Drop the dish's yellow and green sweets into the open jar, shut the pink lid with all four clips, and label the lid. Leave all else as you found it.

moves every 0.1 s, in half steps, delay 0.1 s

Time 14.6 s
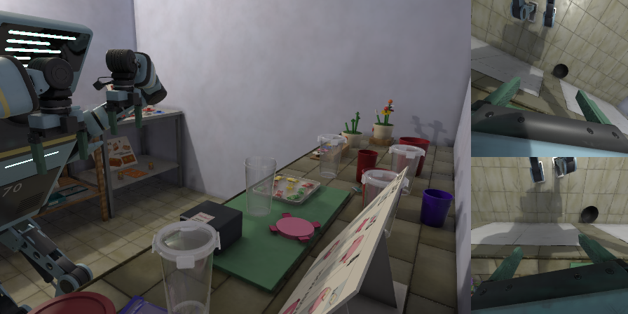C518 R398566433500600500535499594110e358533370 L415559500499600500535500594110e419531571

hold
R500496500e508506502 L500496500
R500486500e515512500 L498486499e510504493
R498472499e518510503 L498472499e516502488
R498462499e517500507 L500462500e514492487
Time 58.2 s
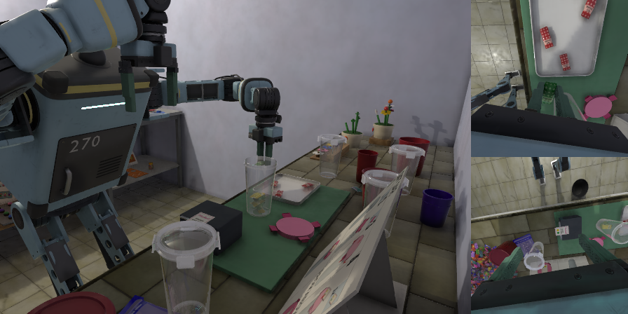C518 R459527417500600500550500586110e412508366 L527580496501600500564499423023e502527569

L481420436501508502500
L482442418500508500500
L484474402500508500500
L487500399500508500500
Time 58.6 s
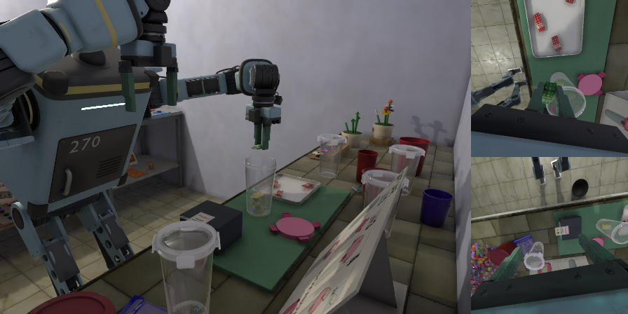C518 R459527417500600500550500586110e412508366 L524567479500600500559500419023e506520554

L490520418
L494524446e506504456
L499516475e502500480
hold
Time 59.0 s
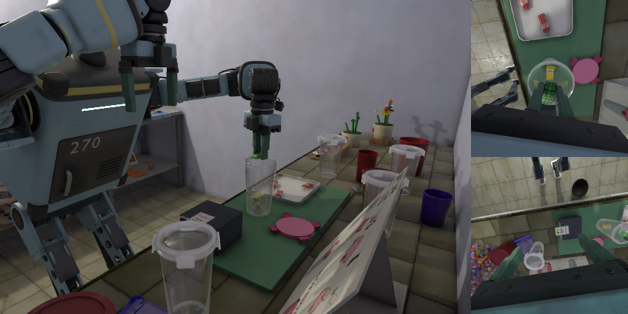C518 R459527417500600500550500586110e412508366 L522571467500600501558501418023e508521542

hold
L499506502
hold
hold
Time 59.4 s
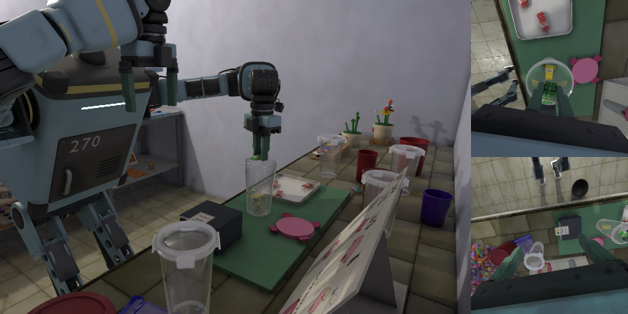C518 R459527417500600500550500586110e412508366 L522571467500600500558500418023e508521542

L500500500500500500517
hold
hold
hold
R504506499504506501500 L506492493
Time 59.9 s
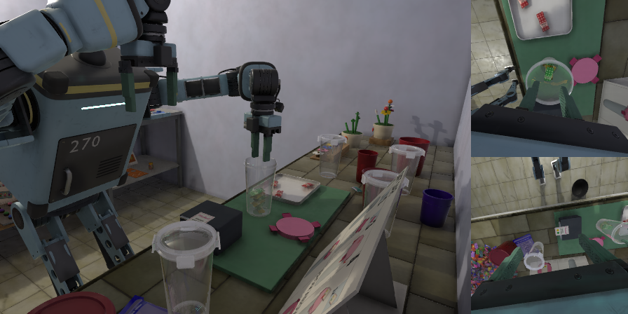C518 R459527417500600500550500586110e412508366 L522571467500600500558500418040e508521542

R511518499510516503500e488500490 L518480480500496500500
R517528499519526505497e477492485 L536476460500492500511
R519530499526536505500e471496479 L556482441500488500500
R521532498529542506497e473506478 L568496430500484500521
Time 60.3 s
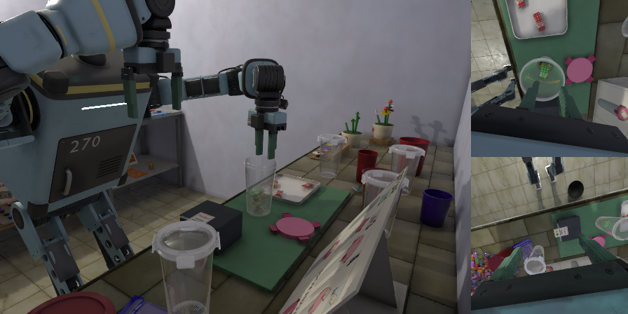C518 R461532417498599510563493578107e408507363 L528567461500600500561500421051e507519532

R521532498531544507500e476524475 L570516428500482500500
R523532500531544507500e482534476 L565540433501482498520
R523530500531544507500 L559560440499482498500
R523528500529544506495 L547574453499482498520
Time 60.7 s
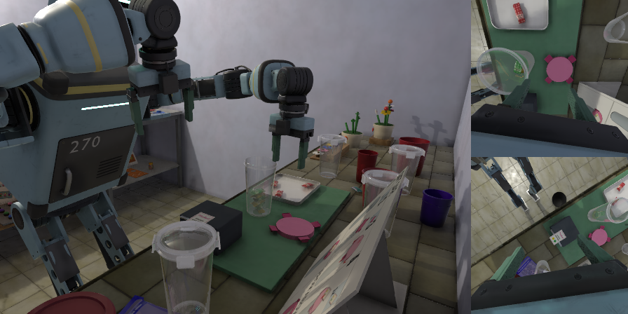C518 R466538417500594533585482550104e404513358 L542572446499600501571501429085e504523510

R523528500529544506500 L532590467501482498500
R525530501530542504500 L513600483501482498512
R525530499530544504500 L496604499499484498500e503548505
R525528499531544507495 L487592509499486498500e510538524
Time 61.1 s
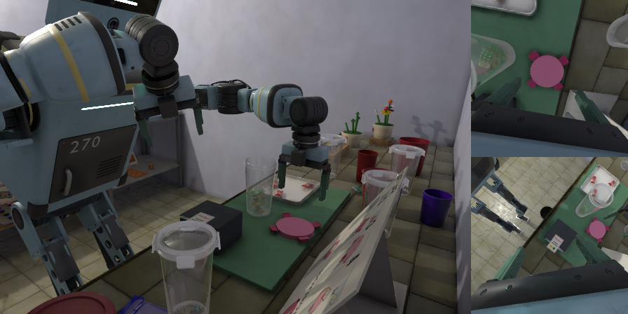C518 R472545417511585552597479515099e399522354 L547592440500600501580501440110e501534501

R526528497531544507500 L487570511e509530526
R526530495531544507500 L489544509
R526528495529544506500 L493518504
R526528495529544506500
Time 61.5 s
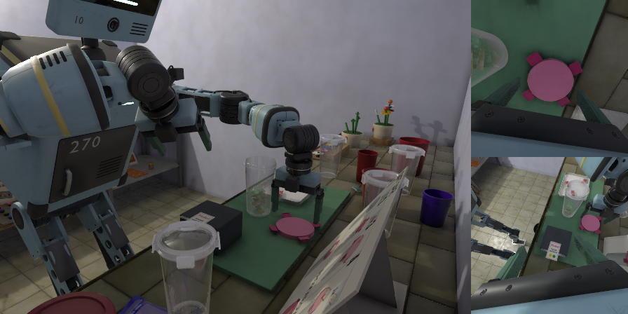C518 R477550416524573563597484482094e394529351 L545604442501600500582500443110e502539505

R529530494531544507500 L500500500
R529532492527538506500
R527534491518528503500e487518496
R521528493510516501500
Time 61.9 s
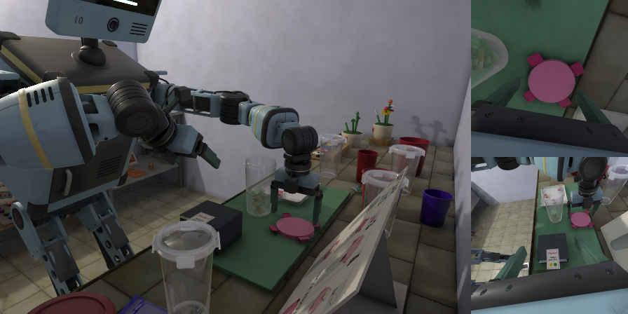C518 R484558414543559568585498448094e388536349 L544605442501600500582500443110e502539505

R511514497504508501500
R502504499502502501500
R499498502
hold
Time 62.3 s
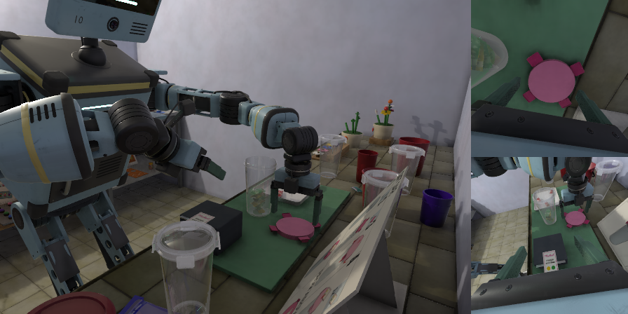C518 R486560414546557568582500443094e388537349 L544605442501600500582500443110e502539505

hold
L503508497499498502500
L504518495
L502526494
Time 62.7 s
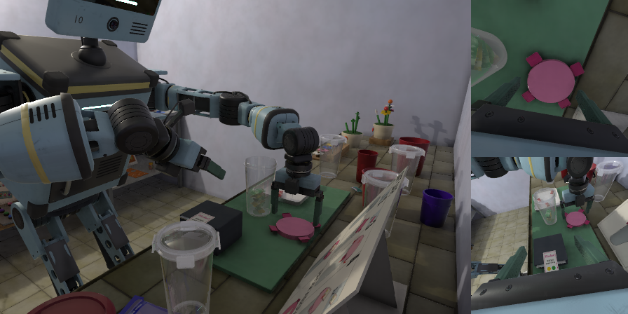C518 R486560414546557568582500443094e388538349 L545607441500600500583500444110e502540504

L501528496
L502526499
L502522501
L500514500
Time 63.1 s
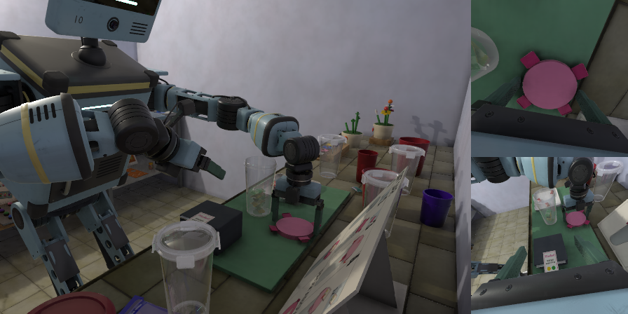C518 R486560414546557568582500443094e388537349 L545612441500600500583500444110e500543502

hold
hold
L500498500501500498480
hold
L500500500
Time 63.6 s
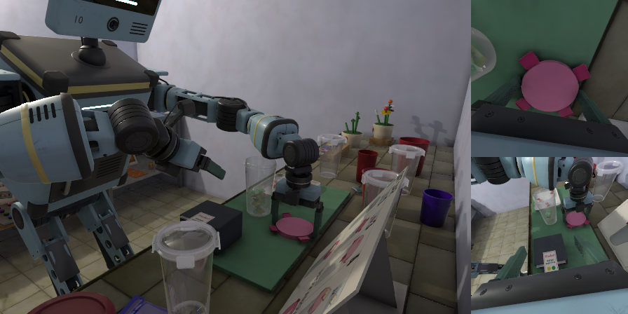C518 R486560414546557568582500443094e388537349 L545613441501600500583500444105e500543502

hold
L500498500
L500480500
L500456500
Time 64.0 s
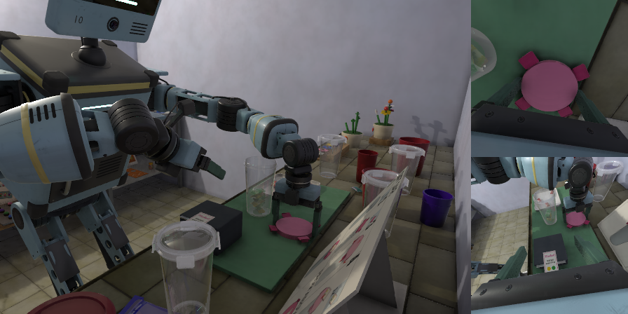C518 R486560414546557568582500443094e388538349 L545611441501600500583500444104e501542502

L498430499
L496412499
L497402497e505444505
L495402495e501444498
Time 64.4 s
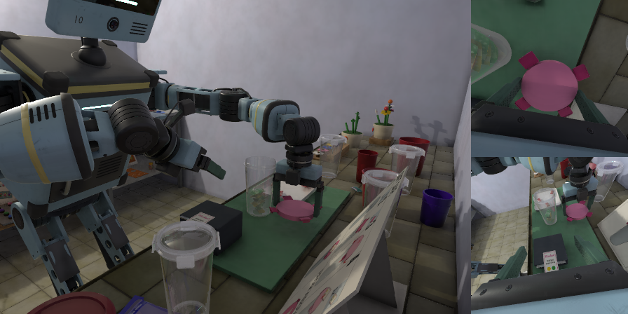C518 R486560414546557568582500443094e388538349 L545593440501600500583499444104e502533505

L493400496e498448499
L489404503e500450508
L476412520
L458426538
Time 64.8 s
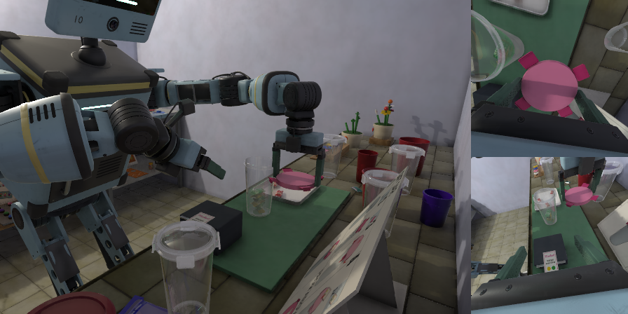C518 R486560414546557568582500443094e388537349 L542573441501600500583499444104e503522508

R500500500 L447450556
L443472563
L451490555e510488574
L464500538
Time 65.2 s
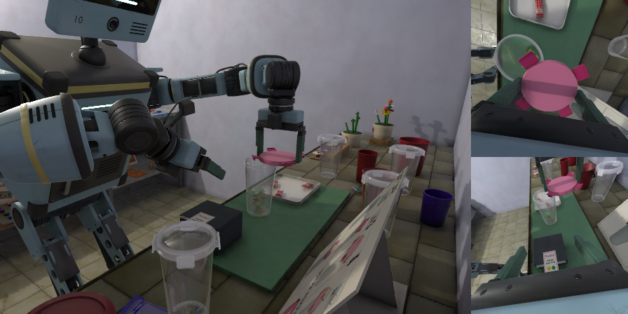C518 R486560414546557568582500443094e388538349 L531565453501600500583499444104e507518526

L480504519
hold
hold
hold
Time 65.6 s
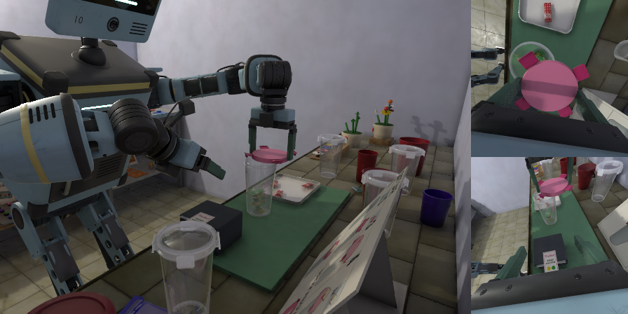C518 R486560414546557568582500443094e388538349 L528565456500600500583500444104e507518529

L494502513
L486506527
L481508538
L478510542
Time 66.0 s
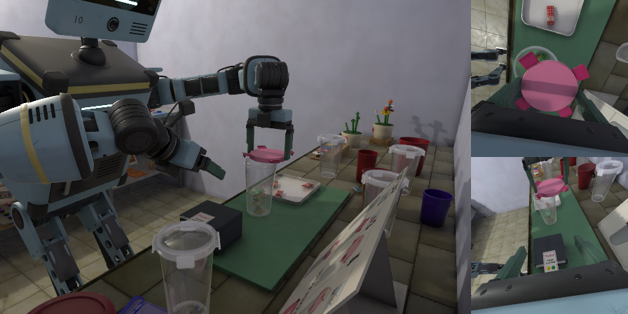C518 R486560414546557568582500443094e388538349 L525566461501600500583499444104e507518535

L481514536
L487516525
L494516515
L498514506
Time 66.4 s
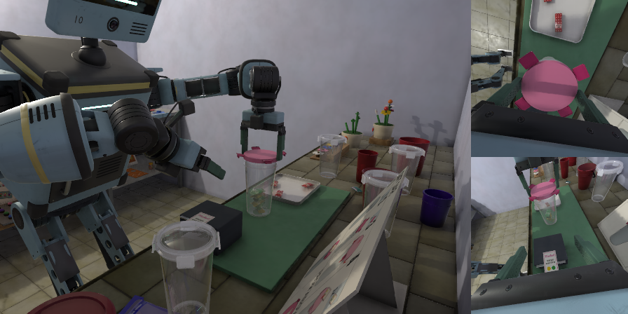C518 R486560414546557568582500443094e388538349 L522570467501600500583500444104e507520542

L500516500
L501516498
L500514500
L500512500
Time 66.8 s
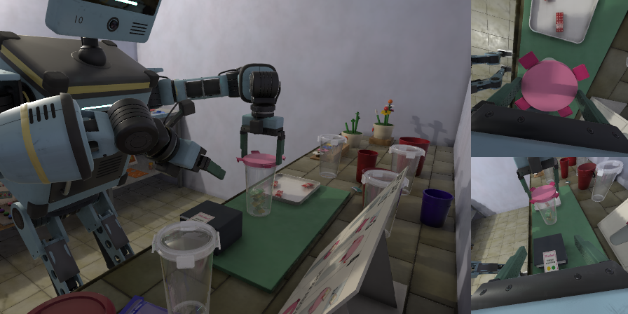C518 R486560414546557568582500443094e388538349 L523573467500600500583500444104e508521542

L500510500
L500514500
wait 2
L500508500
L500502500
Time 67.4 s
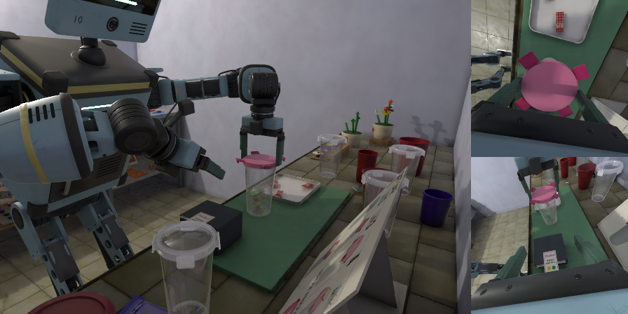C518 R486560414546557568582500443094e388538349 L522573467501600500583500444104e508522542

L500500500
hold
hold
L500500500500502500510
hold
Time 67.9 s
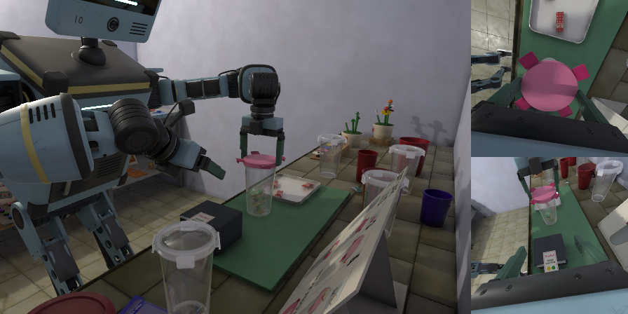C518 R486560414546557568582500443094e388538349 L522573467500600500583500444104e508522542

hold
hold
R506500508 L500488500e499486498
R516500523 L502468501
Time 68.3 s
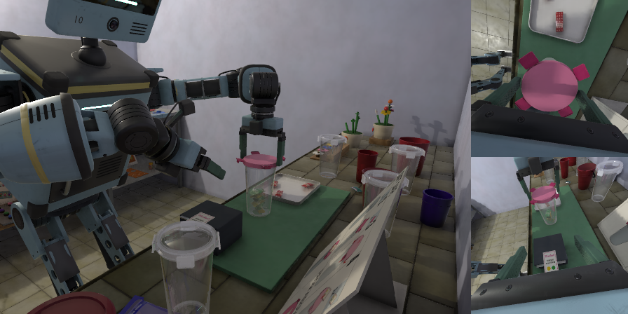C518 R486560414546557568582500443094e388538349 L522573467500600500582500443110e508522542

R529500544 L507460510492500506492
R541500559 L519468530482500514500
R550500572 L527480543472500519484
R553502577 L531484546469500520500
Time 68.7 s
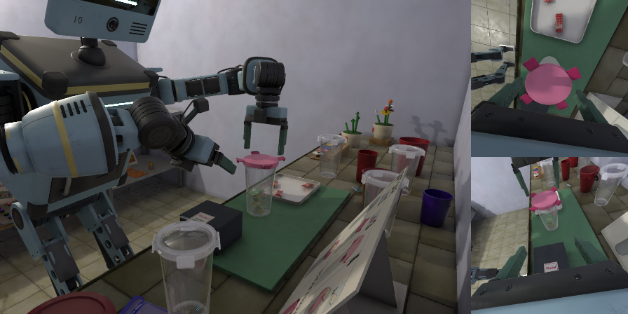C518 R494560426546557568583500444094e400537354 L526565472492599488582500443094e506521551

R554502575e569484542 L528484541472500517500
R554500575 L525486536479500515500
R552500575 L518492526487500509500
R552502575 L509498513
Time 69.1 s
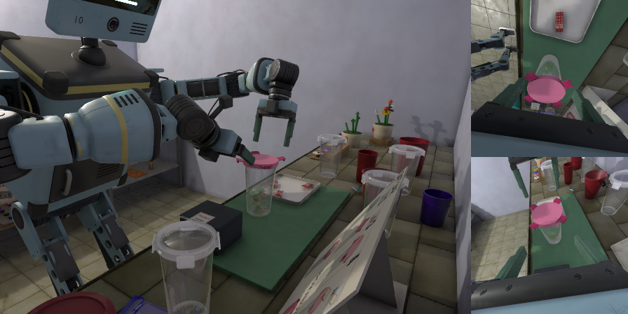C518 R505561441546557568583500444094e412535361 L531562479482595473582500443094e505524560

R543502562
R531504546
R518506524
R507504510
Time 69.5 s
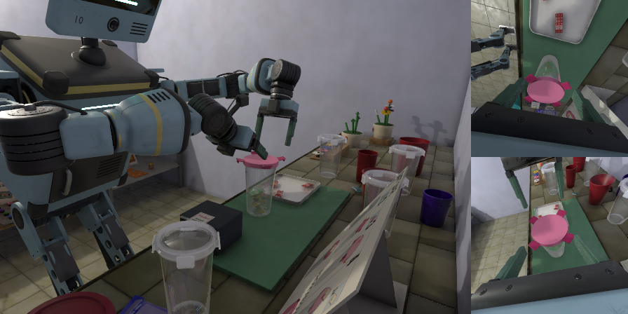C518 R513561454546557568583500444094e424534373 L531562480481594472582499443094e504525561

hold
hold
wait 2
R506520508 L493516490499500502500
R512538516 L486532482
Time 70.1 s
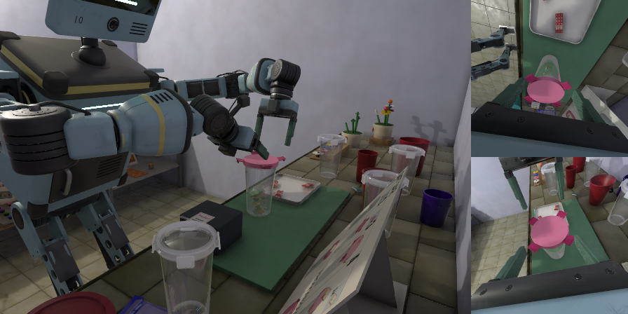C518 R514562454546557568583500444094e425535373 L531562480481594472583499443094e504525561

R512542516 L490536485e501506498
R507534510 L494530490
R501530504 L497528495
R499530502 L498532499
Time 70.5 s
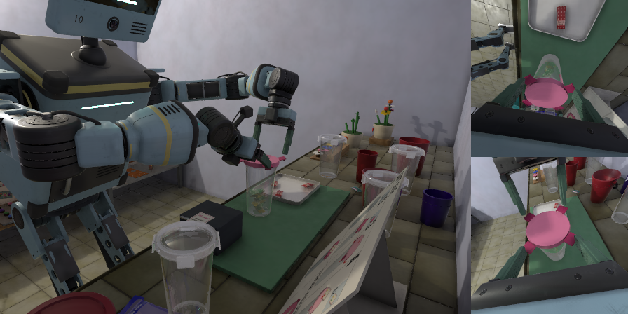C518 R516570457546557568583500444094e426539376 L529569477481594472582500443094e505527560

R500526500 L500528500
R500524500 L500524500
R500518500 L500518500
R500510500500500500488 L500510500500500500488
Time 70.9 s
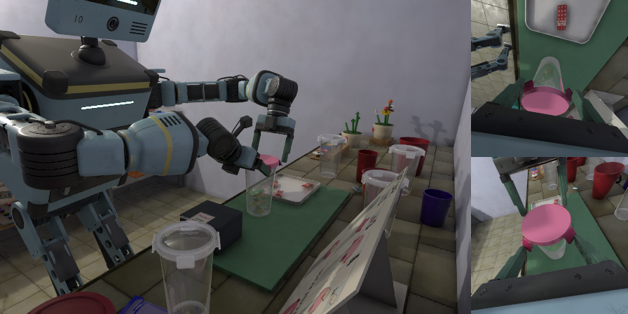C518 R516575457546557568583500444094e426542376 L529575477481594472582500443095e505529561

R501506502 L497506495
R503506505499500502490 L496504493500500500490
R504502507499500502497 L494502492500500500497
R505500505
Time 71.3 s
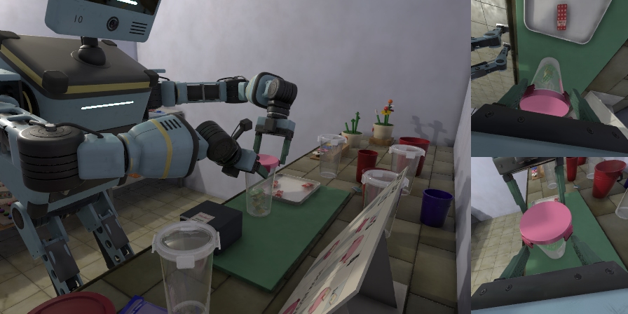C518 R516577458546557568583500444084e426543377 L529576476481594472583500444082e505530560

hold
hold
hold
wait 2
R494496492499500498514 L503492505499502502515
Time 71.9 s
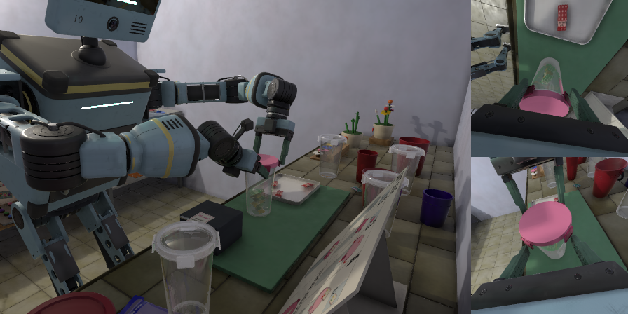C518 R516577458546558568583501444082e426543377 L529576476481594472583500444082e505530560

R483496479495500495500 L510480515
R468502460488496482500 L514448518
R455508448477492471500 L510424517
R445510443471490463500e444472441 L507426512e499468502
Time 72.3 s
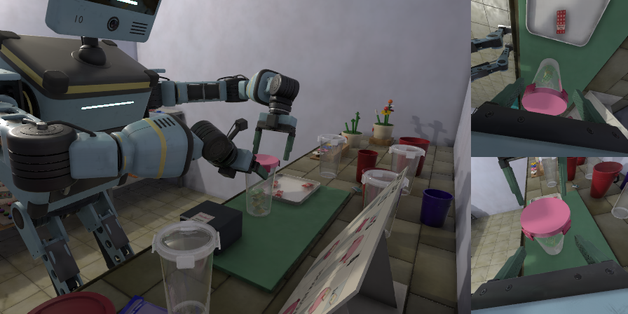C518 R511577452550558565583489446096e419540369 L531568479480594472582500443097e504527561

R445508443468488460488 L506446508
R445510443468488460500 L503470505
R447510446468488460476
R445510445468486460500 L500500500
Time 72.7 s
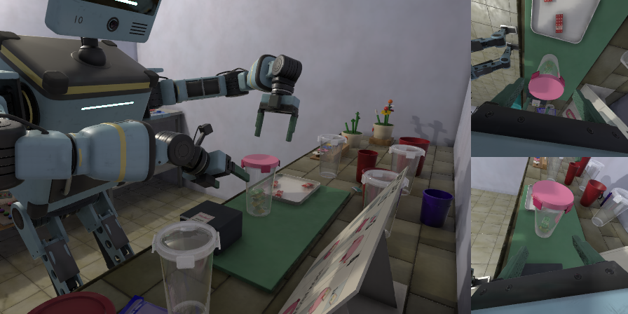C518 R500579441561556557579457457084e409537359 L532559481481594472582500443097e504523561

R447508446468486460485
R447508446466488459500
R447506446468488460485
R445506445468488460500
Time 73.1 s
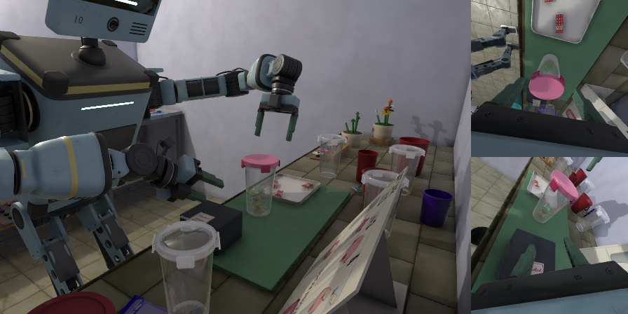C518 R487581427573547549561423483050e387543349 L532559481480594472582500443097e504523561

R445508445468488460488
R442510446468488460500e397534488
R442510446471488463500e393534495
R450512455482492476500e415522501
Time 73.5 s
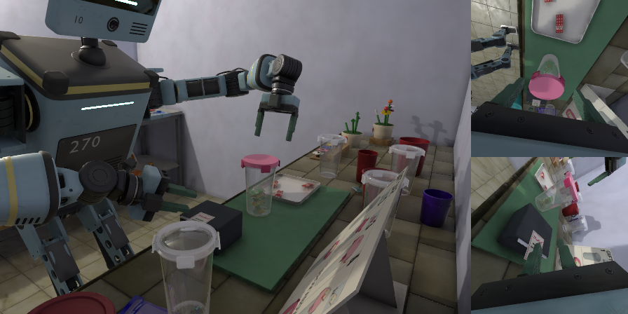C518 R474582415582535546535407508031e364550346 L532559481480594472582500443097e504523561

R464512467491496489500e441506502
R482508482
hold
hold
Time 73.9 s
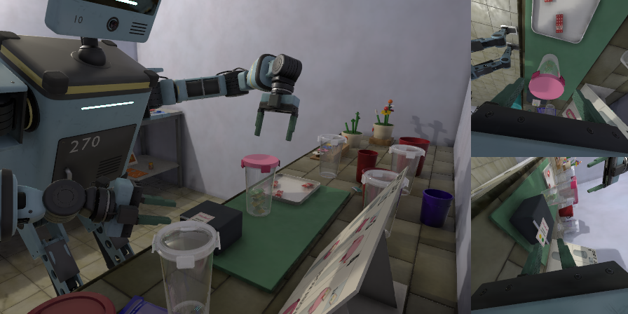C518 R468584409583531546527405515031e356551346 L532558481480594472582500443097e504523561

hold
R508522500
R516540502500498500500
R528542510e528540510
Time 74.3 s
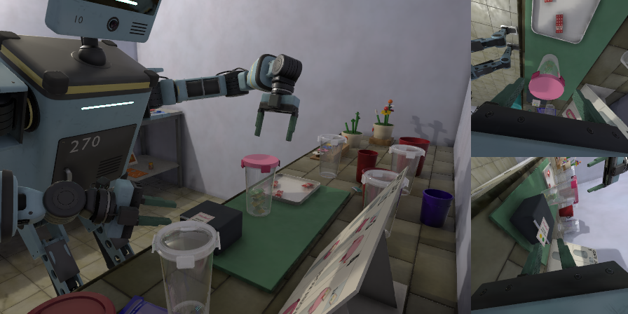C518 R469587410583531546527405515031e358553347 L532559481480594472582500443097e504523561

R535532516500498500500e534544514
R532520519
R525506515
R512502508
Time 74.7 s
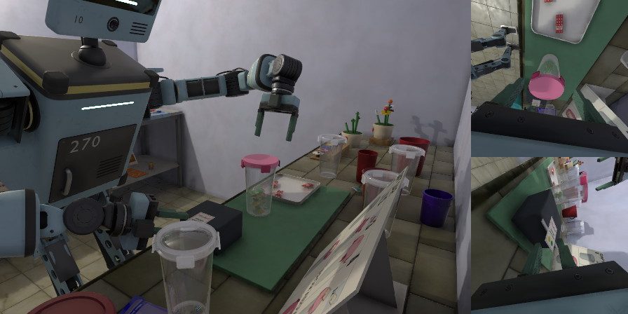C518 R476593413582531547527405515031e365561349 L532559481480594472582500443097e504523561

hold
R500500500
R500500500500500500469
hold
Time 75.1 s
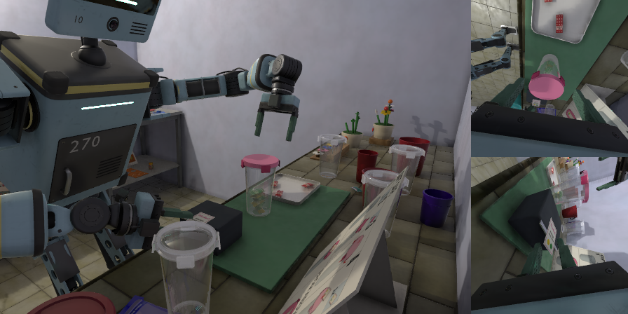C518 R477593413582531547527405515029e365561349 L532559481480594472582500443097e504523561

hold
hold
hold
hold
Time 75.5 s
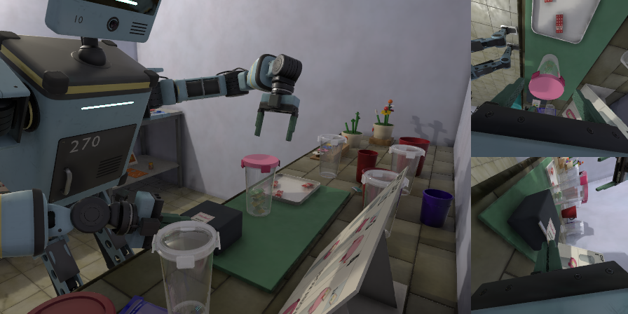C518 R477593413583531547526405516001e365561349 L532559481480594472582500443097e504523561

R500500500
R500484500
R501464502
R513448514499500502500
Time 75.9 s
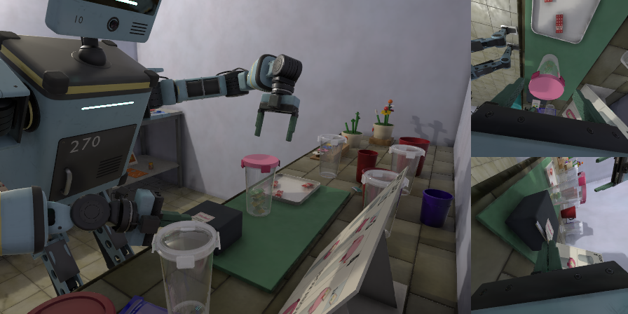C518 R477589414582531547527405515000e366559349 L532559481480594472582500443097e504523561

R527438530498500501500
R544436550496500501500
R554440559494500500500
R557440564494500500500
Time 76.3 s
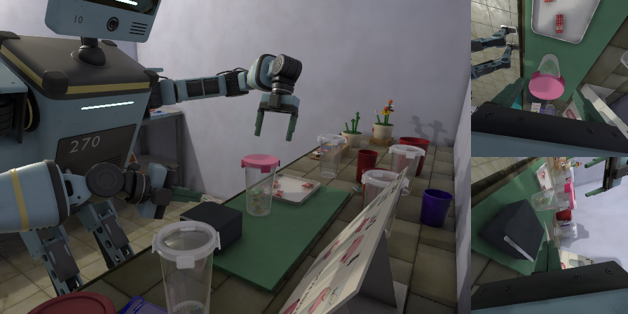C518 R484577422582533547527405518000e374558349 L532559481480594472582500443097e504523561

R559440564494500500500
R558442566494500500500
R558446568494500500500e597474538
R560456573494500500500
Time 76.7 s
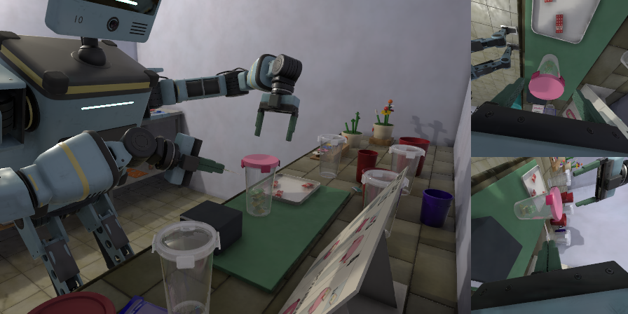C518 R498563438582536545528407523000e400555357 L532559481480594472582500443097e504523561

R562468576494500500500
R563480578496500501500
R562492576496500501500
R549502562
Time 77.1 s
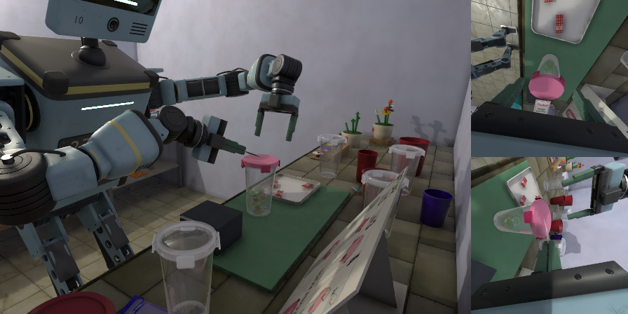C518 R510559453581538544528408527000e415552367 L532559481480594472582500443097e504523561

R534508543498500499500e535498539
R517508521
hold
hold
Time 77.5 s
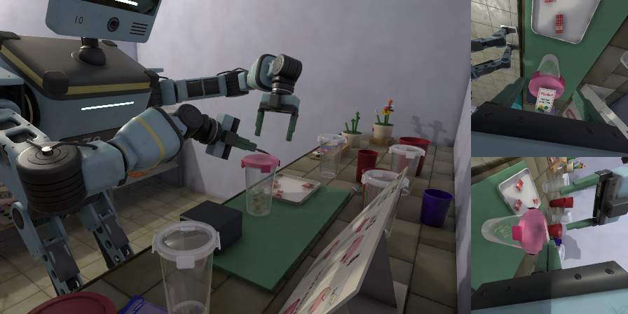C518 R517560461581538544528408528000e424552377 L532559481480594472582500443097e504523561

hold
R504504509 L493504490500500500460
R507508519 L486506477500500500460
R507516519500498500500 L480510469500500500460
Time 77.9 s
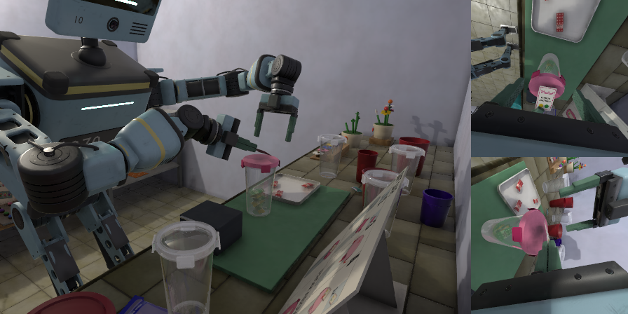C518 R517560462581538544528408528000e425552377 L531559479480594472582500443090e504523561

R504522509 L476512466500500500460
R501522502 L475518464500500500460
R499516502 L478522467500500500460
R500510500 L486526477500500500472
